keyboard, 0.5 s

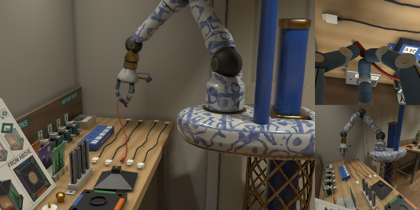R -145 390 1611, -18 98 2, -48 -7 -87, 8, tips 0 -21 147, 8 0 143, -8 -1 143. Base. Camera 510, 0 25 97, 100 0 0

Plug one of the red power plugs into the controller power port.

> a39 r11 s41 k20 e8 j12 x2
